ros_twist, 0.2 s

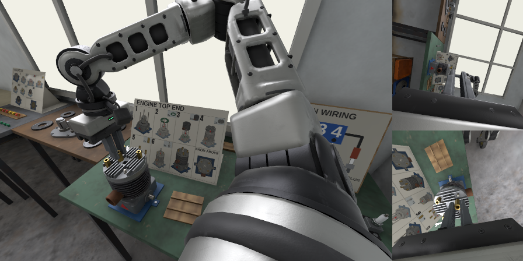R 401 -225 262, 0 0 -100, -12 99 0, 12. L 480 269 219, 36 -93 0, 0 0 100, 13. Base. Head -60 34. Camera 84 -77 526, 41 -72 -57, -87 -50 0

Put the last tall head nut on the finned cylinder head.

right_twist: {linear: {x: 0.000, y: 0.005, z: -0.050}, angular: {x: 0.00, y: 0.01, z: 0.04}}
right_gripper: {position: 0.008}
left_twist: {linear: {x: 0.000, y: 0.000, z: 0.000}, angular: {x: 0.00, y: 0.00, z: 0.00}}
left_gripper: {position: 0.013}
cmd_vel: {linear: {x: 0.000, y: 0.000}, angular: {z: 0.00}}
head: {pan: 0.00, tilt: 0.00}
